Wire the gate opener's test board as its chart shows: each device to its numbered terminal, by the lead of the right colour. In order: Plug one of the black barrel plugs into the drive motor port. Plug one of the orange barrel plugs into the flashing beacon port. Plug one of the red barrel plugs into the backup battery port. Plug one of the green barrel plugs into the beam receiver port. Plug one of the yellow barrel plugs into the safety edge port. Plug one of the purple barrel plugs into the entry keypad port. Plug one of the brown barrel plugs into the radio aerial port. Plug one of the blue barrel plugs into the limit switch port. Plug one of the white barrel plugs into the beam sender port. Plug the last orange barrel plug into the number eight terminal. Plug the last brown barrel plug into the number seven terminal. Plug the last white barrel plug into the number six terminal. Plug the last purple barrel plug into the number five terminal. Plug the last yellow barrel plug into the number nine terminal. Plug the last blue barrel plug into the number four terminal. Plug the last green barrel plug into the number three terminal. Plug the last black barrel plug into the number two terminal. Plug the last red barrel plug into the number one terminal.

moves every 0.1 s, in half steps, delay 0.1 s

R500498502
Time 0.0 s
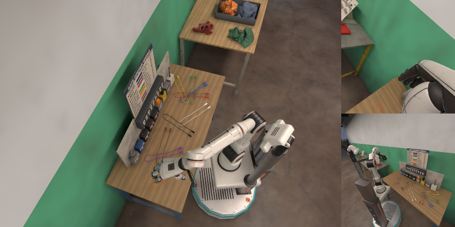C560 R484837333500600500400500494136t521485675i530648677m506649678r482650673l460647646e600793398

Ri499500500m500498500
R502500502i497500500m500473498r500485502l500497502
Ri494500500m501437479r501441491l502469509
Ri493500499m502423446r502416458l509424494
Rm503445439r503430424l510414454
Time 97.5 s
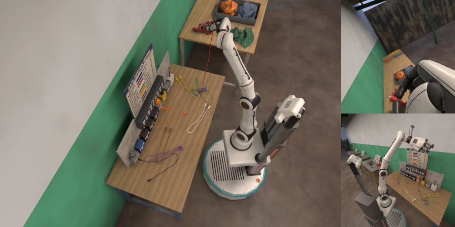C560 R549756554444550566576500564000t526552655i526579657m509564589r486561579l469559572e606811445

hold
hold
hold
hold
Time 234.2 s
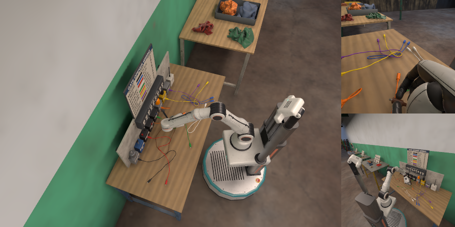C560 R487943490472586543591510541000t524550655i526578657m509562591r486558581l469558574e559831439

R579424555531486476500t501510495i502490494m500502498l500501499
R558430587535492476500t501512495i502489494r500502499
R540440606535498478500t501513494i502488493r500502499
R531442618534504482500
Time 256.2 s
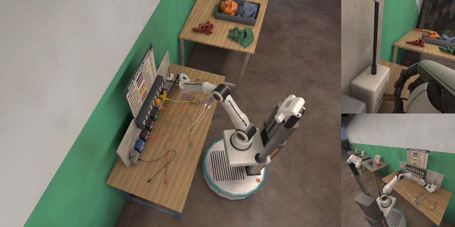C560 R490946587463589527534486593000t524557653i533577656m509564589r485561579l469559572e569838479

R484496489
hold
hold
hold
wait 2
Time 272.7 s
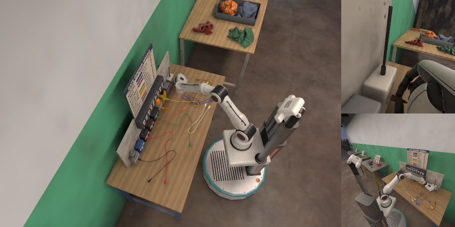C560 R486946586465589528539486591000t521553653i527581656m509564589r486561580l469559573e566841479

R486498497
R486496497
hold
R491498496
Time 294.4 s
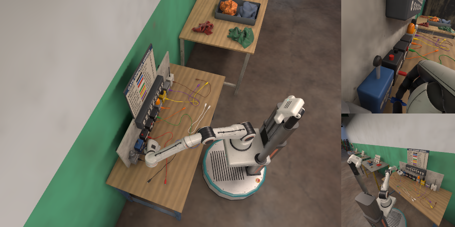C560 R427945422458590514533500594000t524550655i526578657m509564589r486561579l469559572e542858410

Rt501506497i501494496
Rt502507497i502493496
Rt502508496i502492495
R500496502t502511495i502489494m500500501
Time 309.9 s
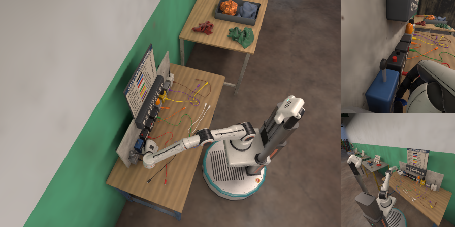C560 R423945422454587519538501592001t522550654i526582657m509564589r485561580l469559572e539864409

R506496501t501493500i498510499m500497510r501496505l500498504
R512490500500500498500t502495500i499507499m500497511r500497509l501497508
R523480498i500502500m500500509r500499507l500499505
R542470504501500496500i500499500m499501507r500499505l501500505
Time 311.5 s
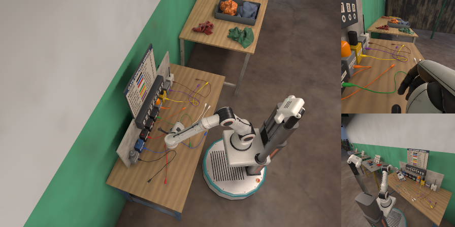C560 R484930459471590533568495573013t524542654i524592657m509561605r486557594l470555584e571823426

R603502584505536497500
R602504582505538497500
R600506579504538499500
R602508582504540499500
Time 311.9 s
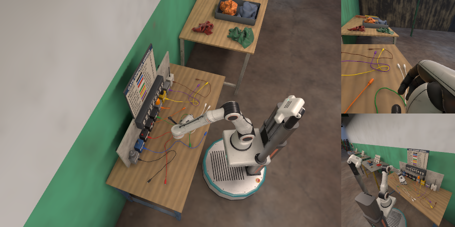C560 R508931477481589541584493554013t524542654i524592657m509561605r486557594l470555584e578818432

R602510584507544497500
R603514586507548497500
R597518585505546497500
R595526586505548495500
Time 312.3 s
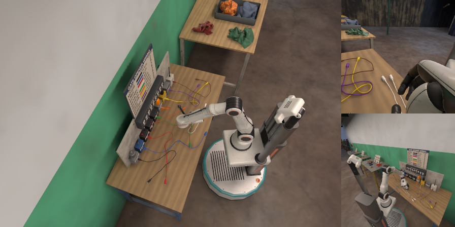C560 R530933495494588548597493525013t524542654i524592657m509561605r486557594l470555584e582817440

R586530580505546495500
R570534569505538495500
R550534555501528494500
R527528536499516494500
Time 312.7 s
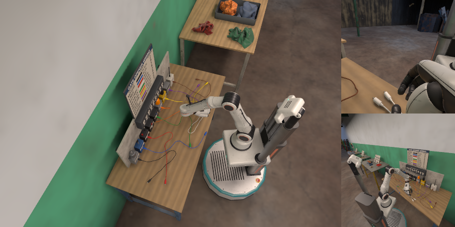C560 R550940513512587549599490493013t524542654i524592657m509561605r486557594l470555584e578820450

R512520523501508494500
R504512509501504496500
hold
hold
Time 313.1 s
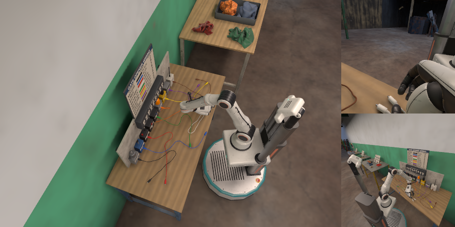C560 R554945518520586547598486484013t524542654i524592657m509561605r486557594l470555584e574824456

hold
hold
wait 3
R500502508498490508500
R503506517499482516500
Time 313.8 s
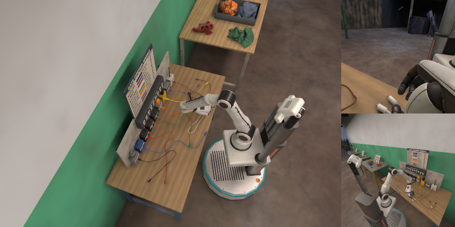C560 R554945519519586547598487485013t524542654i524592657m509561605r486557594l470555584e574824456

R506508520498478520500
R504508519496478520500
R504510521496478520500
R504512521496478518500
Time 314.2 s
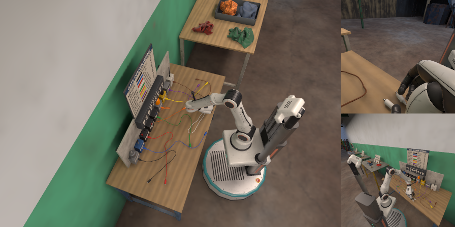C560 R554947523498588547600501501013t524542654i524592657m509561605r486557594l470555584e582819453

R504514519496478518500
R505516517496478518500
R504520511498486512500
R502524502
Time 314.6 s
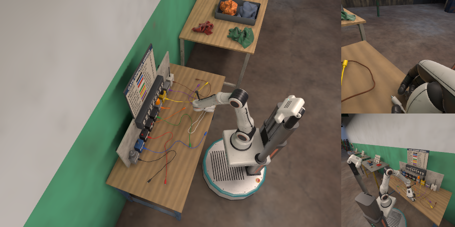C560 R553951528480588543597514518013t524542654i524592657m509561605r486557594l470555584e590815452

R500526498
R500520498
R500510498
hold
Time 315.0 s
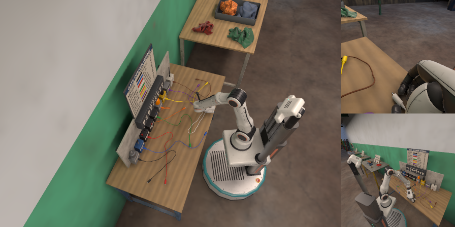C560 R553956528479588543597514518013t524542654i525591656m509561605r486557594l470555584e588816453

R500506500m500501501
hold
Rt500502500i500498501
Rt500505500i500496501
hold
Ri500496500
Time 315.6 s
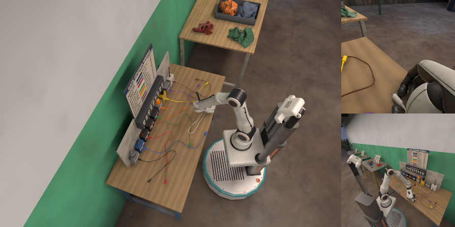C560 R553956528479588543597514518010t524544654i525589656m509562605r486557594l470555584e588816454

Rt500502500i500496500
Rt500502500i500496500
Rt500502500i500496500m500500501
Rt500503500i500496500
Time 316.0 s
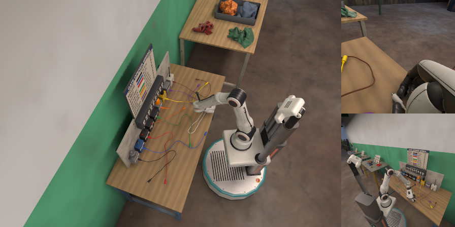C560 R553956528479588542597514518005t524548654i525585656m509562605r486557594l470555584e588816454

Rt500499500i500495500
Ri500499500
Rt500502499i500498499m500501500r500501499
Rt501508497i501494497m500500496r500500496l500501497
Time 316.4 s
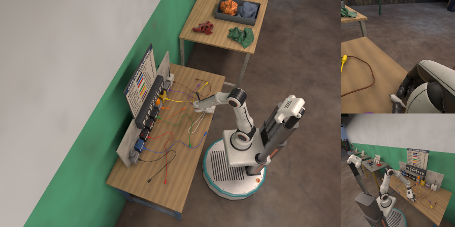C560 R553956528479588542597514518003t524548655i526582657m509561605r486557594l470555584e588816454

Rt501510496i501492496m500500495l501501496
Rt501508497m500500495r500500496
Ri501493497m500500496r500500496l501501496
Rm500500496r500500496
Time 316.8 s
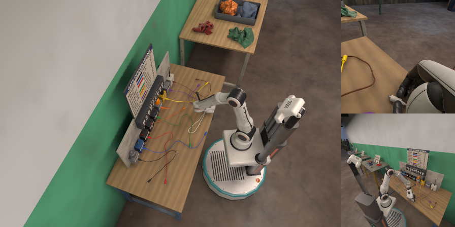C560 R553956528479588542597514518000t524551653i526580655m509562600r486557589l470556581e588817454

Rm500500496r500501496l500501497
Rm500500496r500501496l500501497
R500498498t501509497i501492496m500500496r500501496l500501497
R500484500502500502500i502491496m500500496r499501496l500501497
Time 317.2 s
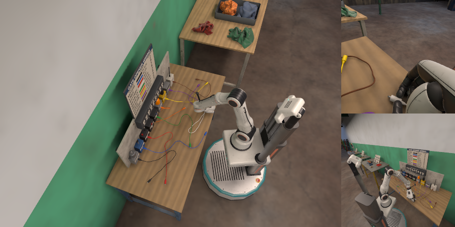C560 R553956528479588542597515518000t524551653i526580656m509562595r486558585l470558577e588816454

R496464497505498507500t502510497m500501496l500501497
R486440489508494512500t502506498i501494497r499502498
R472424476510488512500t501504498i500496498m500502498r500502498l500501498
R451418460511476508500i501495498r500502499
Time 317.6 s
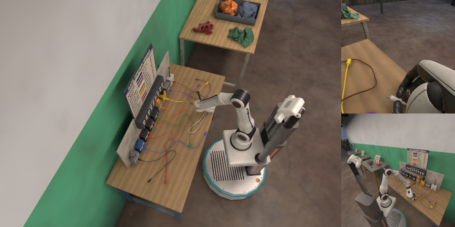C560 R551949527473585545596519521000t524552654i526580656m509563590r486559581l469559573e595813449

R431426445509466504500t502506497i501494497r500502499
R417438436508460502500t502507497i501493496
R409454433507458497500t502509497i501492496
R402466429505454493500t502510496i502491495
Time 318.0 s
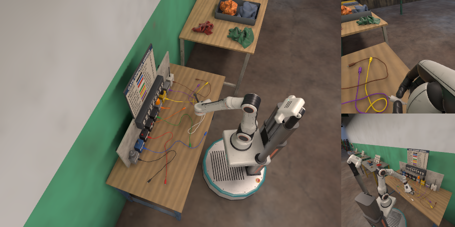C560 R537932515460581543588520544000t524552654i526580656m509564589r486561579l469560572e607810438

R398476427506454489500i502490495
R397486424507456487500
R395496424507460487500
R391504423507460485500
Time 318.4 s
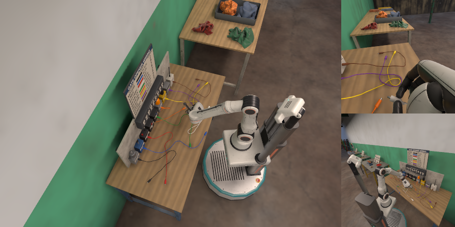C560 R515926499455583533570510571000t524552654i526580657m509564589r486561579l469560572e604810436

R395512426507462485500
R394520428507464487500
R397526432507468487500
R395534432507470487500
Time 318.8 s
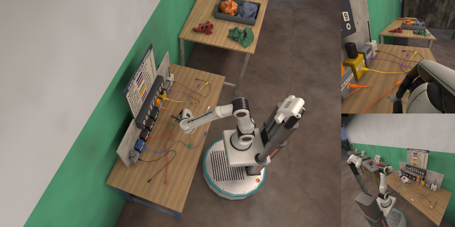C560 R491928482457586526549498587000t524552654i526580657m509564589r486561579l469560572e589814434

R396540436509474487500
R402546448508478491500
R407550457505482493500
R422544474502488498500
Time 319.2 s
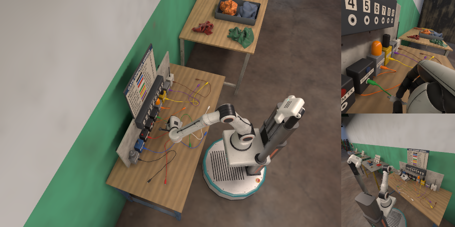C560 R469937468462589524531488594000t524552654i526580657m509564589r486561579l469560572e569824429

R439534488502494502500
R459520500
R475510505499500504500
hold
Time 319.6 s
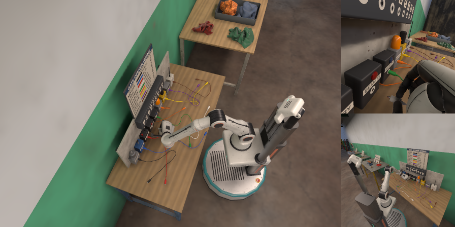C560 R454945465463589525526485595000t524552654i526580657m509564589r486561579l469560572e557833427

R498500502t503508496i502492496
Rt503505498i501495498
Rt502504498i500496498
hold
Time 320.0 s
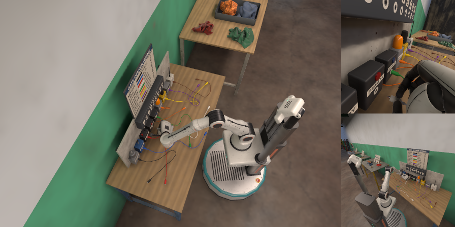C560 R453945465461589524527486595000t524552654i527580657m509564589r486561579l469560572e556834427

R491496504498504500500
R480494508498510498500
R474496509498508498500t501506498i501495497
R474500509t501507497i501494496
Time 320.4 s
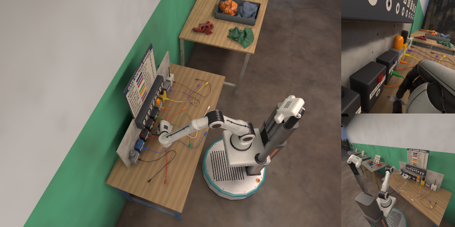C560 R450945466463589525530486594000t525551654i526580657m509564589r486561579l469560572e554836427

R480498510t502508497i502493496
R484498509t501507497i501493497
R489498506t501504498i500496498
R491500504i500496498
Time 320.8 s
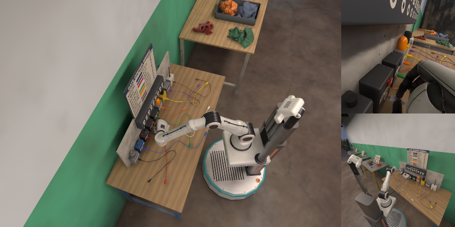C560 R445945468464590525531487594000t525552655i526580657m509564589r486561579l469560572e550840428

hold
R498496502t502505498
Rt502506497i501494497
Rt502507497
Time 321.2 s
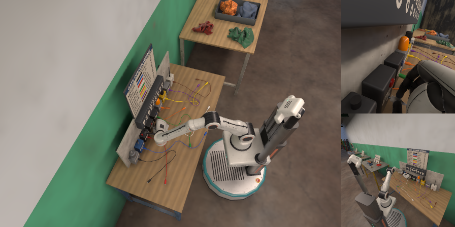C560 R444945468464590525531487594000t525552654i526580657m509564589r486561579l469560572e550841428

Rt502509496i502491495l501500501
R498496502t502514493i503487492m500500501
R494496501t502516492i503485491
R489496502
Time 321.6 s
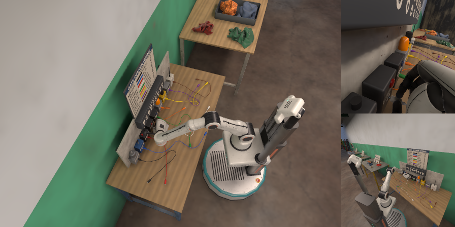C560 R444945468464590525531487594000t525552654i526580656m509564589r486561580l469560572e550841428

R487496504
R485496505i503484491m500500499
R483496505t504516493
R485496505
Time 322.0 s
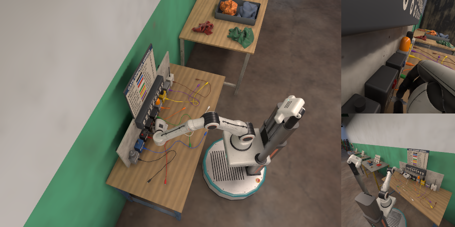C560 R442945469464590525532487594000t522553654i526580657m509564589r486561580l469560572e549842428

R487496504
R489496502
hold
hold
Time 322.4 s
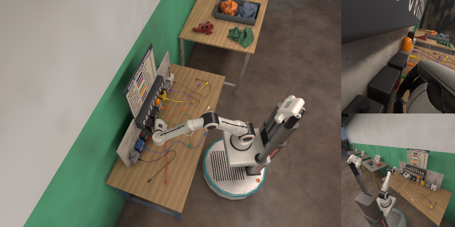C560 R441945469464590525532487594000t522553654i526580657m509564589r486561580l469560572e548843428

R493496503
R498496502
R502496498
R505496497
R507496497
hold
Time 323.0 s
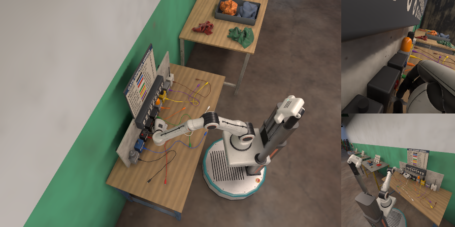C560 R441945469463590525531487594000t523553654i526580657m509564589r486561580l469560572e548842428

R506496499
hold
hold
R500496500
R493496503
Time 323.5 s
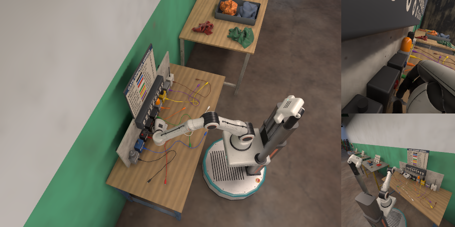C560 R441945469464590525531487594000t524553655i526580657m509564589r486561580l469560572e549842428

hold
R496496501
hold
hold
Rt503508497i502492496
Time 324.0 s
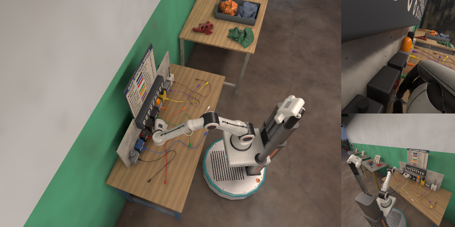C560 R441945469464590525531487594000t523553655i526580657m509564589r486561580l469560572e548843428

R496496501t501500500i500499500
Rt500499500i500501500
R498496502t500498500i499502500
R502498500t500497500i500502500
R504498499t500497500i500503500
R506498499t500492500i499508500m500498506r500497504l501497503
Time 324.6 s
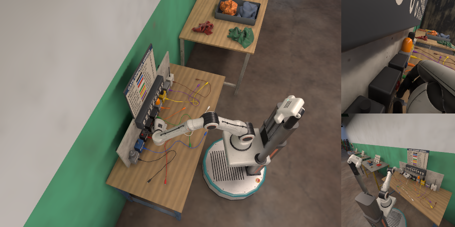C560 R441944469463590525531487594001t523551655i525582657m509564589r486561580l469560572e548843428

R506496499t501491500i499509499m500497510r500496505l500498504
R511490498m500498512r500498509l501497508
R521480496m500500509r500499506l500499505
R542464496498504500500t500499500m500501506
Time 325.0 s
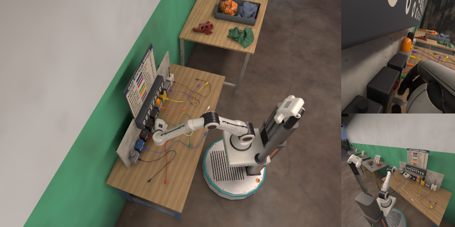C560 R442944469463590525531487594013t524542655i525591656m509561598r486558585l469557577e549841428

R561452500497512504500r500500503l500500502
R583454515492530509500m500500502r500500503l501500502
R596462529489548514500r500500503l501500502
R592472539489560514500m500500501r500500503l501500502
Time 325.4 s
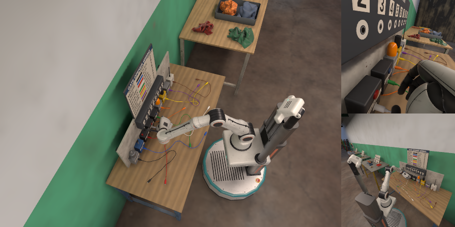C560 R455935469463589526542491590015t524541655i525592656m509562604r486558591l469556581e558832429

R584482541489564512500l500500502
R576492546489564512500
R572496547492564511500l500499501
R568500546494566509500
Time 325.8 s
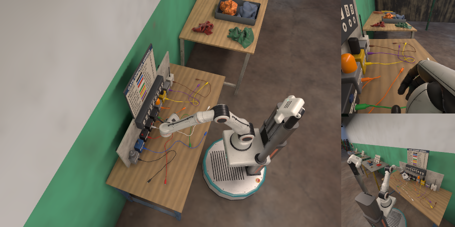C560 R473931479466587535578505563015t524541655i525592656m509562605r486557594l469556584e564827433

R562504545494566509500
R560508547495566507500
R558512548495566505500
R555516550495566503500
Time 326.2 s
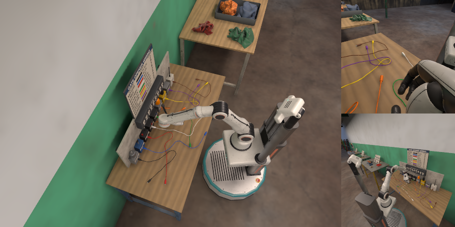C560 R488931489479587545597514518015t524541655i525592656m509562605r486557594l469555584e562829440

R555520552495566503500
R551526553496562501500
R545532552496558497500
R535540548496546497500
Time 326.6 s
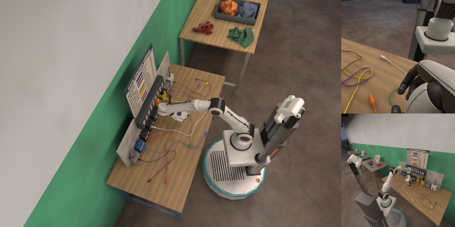C560 R501936500500588547594516469015t524541655i525592656m509562605r486557594l469555584e558834450

R526542542498532498500
R514532531498516498500
R504520519
R500510508500500500500
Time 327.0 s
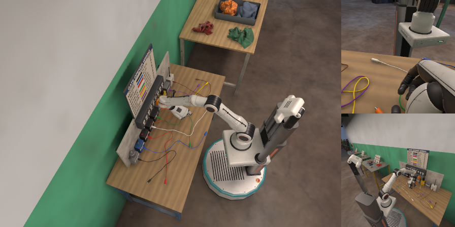C560 R507944509515589544583513445015t524541655i525592656m509562605r486557594l469555584e554842460

R502502500
hold
hold
R498504518502492500500
